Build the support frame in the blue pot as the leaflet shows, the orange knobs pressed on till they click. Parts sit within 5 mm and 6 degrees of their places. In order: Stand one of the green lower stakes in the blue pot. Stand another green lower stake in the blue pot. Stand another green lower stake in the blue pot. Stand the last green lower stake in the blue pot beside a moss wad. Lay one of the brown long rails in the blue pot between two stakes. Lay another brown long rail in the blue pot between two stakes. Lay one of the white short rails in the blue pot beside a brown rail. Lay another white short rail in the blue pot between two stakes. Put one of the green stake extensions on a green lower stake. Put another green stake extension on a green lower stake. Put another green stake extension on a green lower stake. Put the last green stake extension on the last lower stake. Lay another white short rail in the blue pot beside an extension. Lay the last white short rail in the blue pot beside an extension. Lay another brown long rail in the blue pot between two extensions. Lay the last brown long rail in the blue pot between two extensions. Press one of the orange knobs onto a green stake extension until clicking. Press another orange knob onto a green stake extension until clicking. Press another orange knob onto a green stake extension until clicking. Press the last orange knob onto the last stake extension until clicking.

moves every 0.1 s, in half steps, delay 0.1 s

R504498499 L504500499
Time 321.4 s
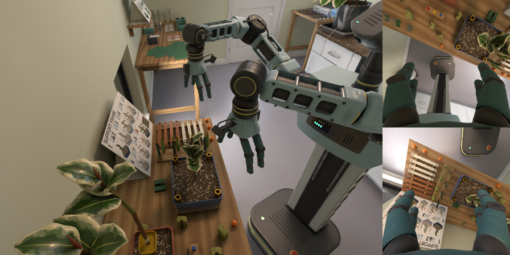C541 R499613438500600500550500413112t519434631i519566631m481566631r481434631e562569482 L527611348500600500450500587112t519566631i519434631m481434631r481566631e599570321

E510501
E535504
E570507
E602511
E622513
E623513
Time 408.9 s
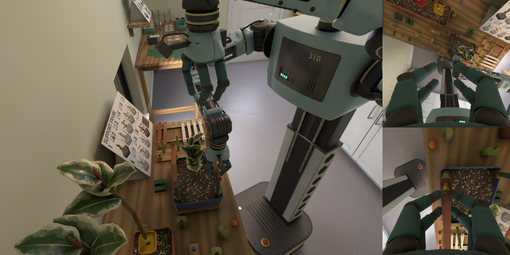C541 R515662371500600500401500489011t518486631i519514631m481514631r481487631e499584443 L503562347500600500454500589030t519523631i519477631m481477631r481523631e574523321

hold
hold
Rt500511496i500480491m500481491r500519491
R502498501t500502500i500496499m500497499r500503499
R502496501t500498500i500502500m500502500r500498500
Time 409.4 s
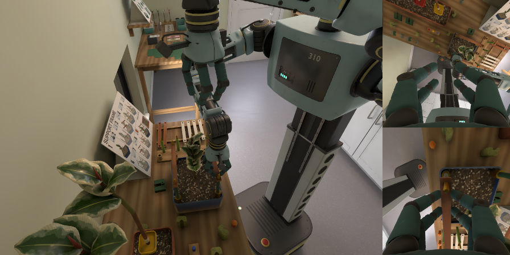C541 R515662371500600500401500489012t518486631i519514631m481515631r481486631e499584443 L503562347500600500454500589030t519523631i519477631m481477631r481523631e574523321

Rt500497500i500504500m500504500r500496500
R502496501t500495500i500506500m500505500r500494500
R502492501t500495500i500506500m500505500r500494500
R504476502i500504500m500503500r500496500
R509460505
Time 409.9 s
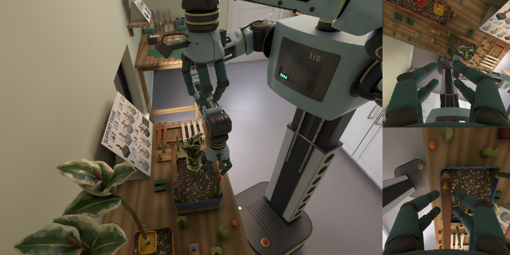C541 R515661371500600500401500489025t518480631i519520631m481520631r481480631e499584443 L503562347500600500454500589030t519523631i519477631m481477631r481523631e574523321

R527448518
R543446538
R554448566
R552454592
R533462616
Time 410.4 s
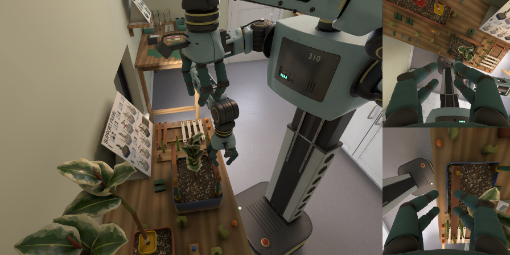C541 R521652378500600500401500489027t518479631i519521631m481521631r481479631e497580447 L503562347500600500454500589030t519523631i519477631m481477631r481523631e574523321

R509472635
R479482646
R455492652
R438502652
R426512649
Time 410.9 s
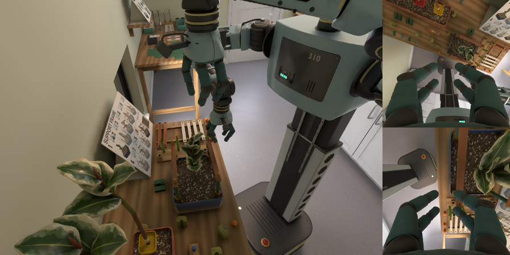C541 R519647405500600499401500489027t518479631i519521631m481521631r481479631e498576473 L503562347500600500454500589030t519523631i519477631m481477631r481523631e574523321

R420522643
R414530640
R412542637
R411552634
R414564629
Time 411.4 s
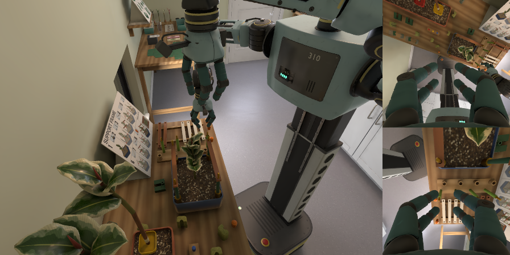C541 R503652433501600499401500489027t518479631i519521631m481521631r481479631e514573502 L503562347500600500454500589030t519523631i519477631m481477631r481523631e574523321

R416572623
R419584618502498501500
R422594613
R428606605
R435612595
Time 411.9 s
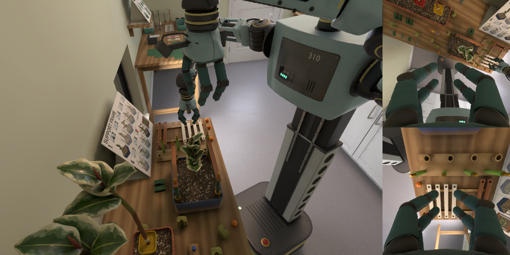C541 R486669456501600499401501488027t518479631i519521631m481521631r481479631e523573510 L503562347500600500454500589030t519523631i519477631m481477631r481523631e574524321

R448606579e466522469
R459594562
R472568542
R484544528
R493522514
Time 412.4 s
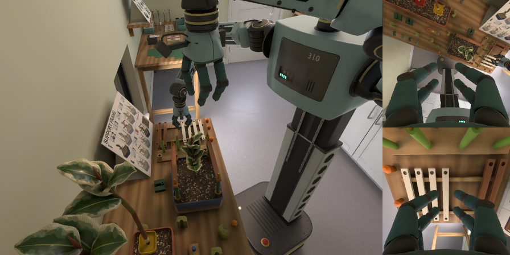C541 R476688470501600500401501488027t518479631i519521631m481521631r481479631e518577505 L503562347500600500454500589030t519523631i519477631m481477631r481523631e574524321

hold
hold
R503500499
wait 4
R504496497
hold
hold
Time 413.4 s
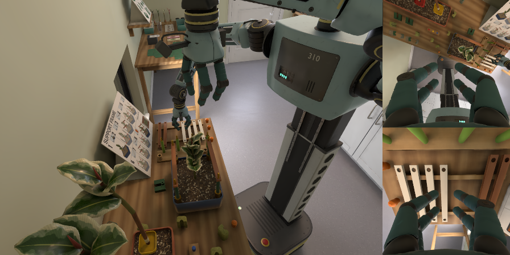C541 R476690471500600500401500488027t518479631i519521631m481521631r481479631e517578504 L503562347500600500454500589030t519523631i519477631m481477631r481523631e574524321

hold
R505526498
R509554496502500501500
R509574496
R505574496
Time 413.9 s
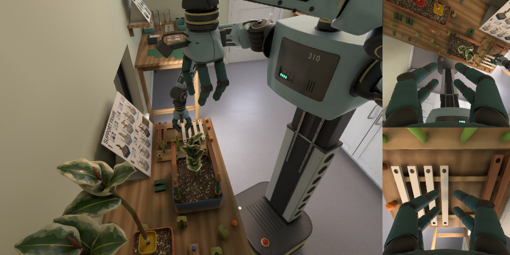C541 R476695471500600500401500488027t518479631i519521631m481521631r481479631e515580502 L503562347500600500454500589030t519523631i519477631m481477631r481523631e574524321

R501558498
R499540497
hold
hold
hold
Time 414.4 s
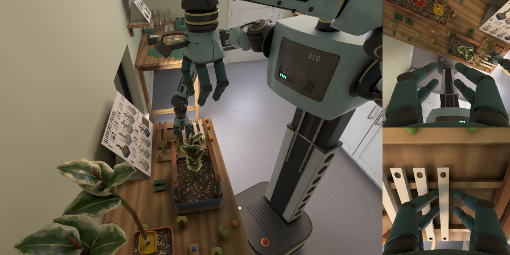C541 R476705471500600501401500488027t518479631i519521631m481521631r481479631e512586496 L503562347500600500454500589030t519523631i519477631m481477631r481523631e574524321

hold
R500498500t500506500i500495500m500495500r500506500
Rm500490500r500510500
Ri500495500r500505500
Rt500506500i500495500m500495500r500505500
Rt500505500i500494500m500501500r500500499
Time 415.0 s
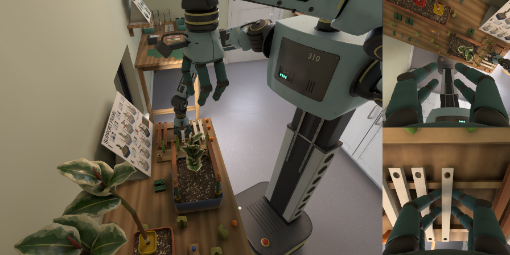C541 R476705471500600501401500488018t518484631i519518631m481515631r481484632e512587496 L503562347500600500454500589030t519523631i519477631m481477631r481523631e574524321

Rt500501499i500498499m500497499r500503499
Rt500508496i500486494m500484494r500515494
Rt500516492i500475487m500473487r500526488
Rt500521489i500469482m500467481r500532482
R503494499t500520490i500470483
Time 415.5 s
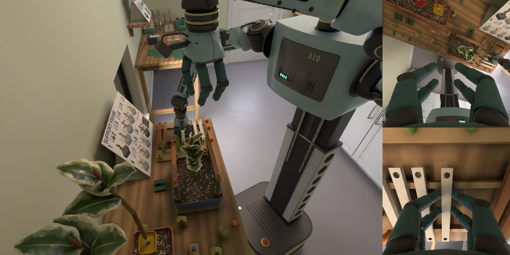C541 R476705471500600501401500488012t518486630i519515631m481514631r481485631e512587496 L503562347500600500454500589030t519523631i519477631m481477631r481523631e574524321

R503476499
R504454497500502500500
R509434491500512500500
R517420480500526500500
R532404460500548500500
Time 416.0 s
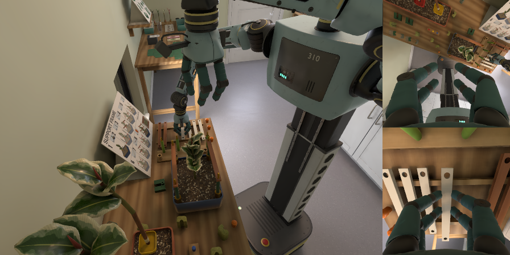C541 R476698470500600501400500491012t518487630i519515631m481514631r481486631e513583499 L503562347500600500454500589030t519523631i519477631m481477631r481523631e574524321

R544388437500568500500
R550378420500582500500
R552376408500590500500
R546378402500592500500
R536384395500592500500
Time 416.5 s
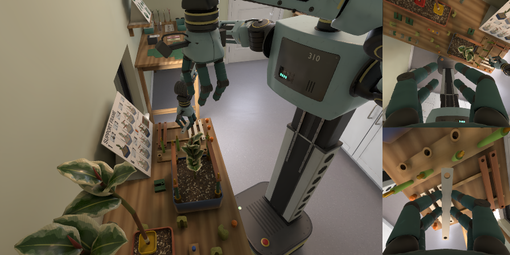C541 R484676457500600501408500539012t518487630i519515631m481514631r481486631e519576507 L503562347500600500454500589030t519523631i519477631m481477631r481523631e574524321

R516396387500592500500e465488468
R499410376498590499500e443490444
R486422365498590499500
R481432362500588500500
R485444371500580500500
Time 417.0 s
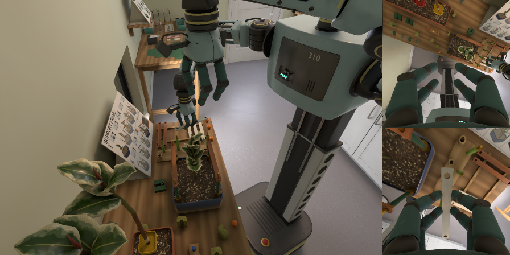C541 R485657433500600500449500586012t518487630i519515631m481514631r481486631e513573501 L503562347500600500454500589030t519523631i519477631m481477631r481523631e574523321

R490454392499568502500
R495466421499550502500
R501476449499532502500
R503486472498518499500
hold
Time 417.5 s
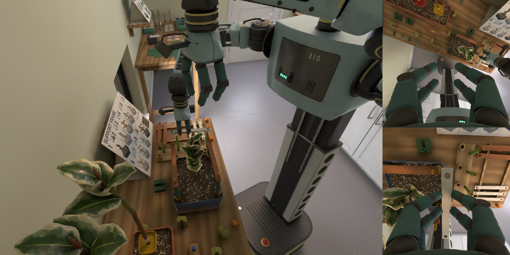C541 R483649415500600501486499599012t518487630i519515631m481514631r481486631e503573486 L503562347500600500454500589030t519523631i519477631m481477631r481523631e574523321

hold
hold
hold
R504504479
R504510462500498500500
R504516457t500518491
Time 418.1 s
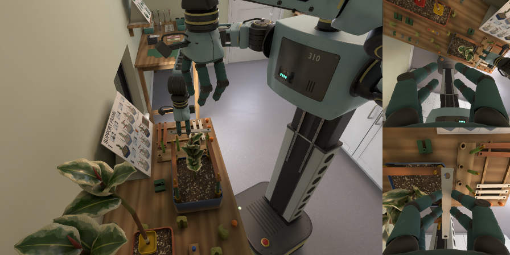C541 R483649414500600500488500599012t518487630i519515631m481514631r481486631e502573485 L503562347500600500454500589030t519523631i519477631m481477631r481523631e574523321

R503518468
hold
R504506493
hold
hold
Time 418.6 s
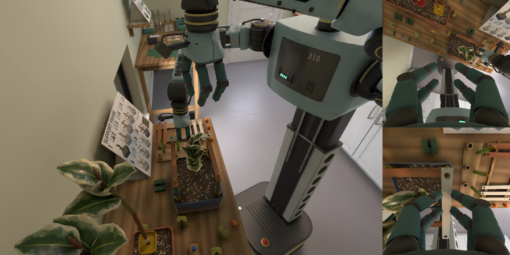C541 R483652408501600500487500599012t518487630i519515631m481514631r481486631e500575479 L503562347500600500454500589030t519523631i519477631m481477631r481523631e574523321

R503500499
hold
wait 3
R504502502
R504504502
R504508502
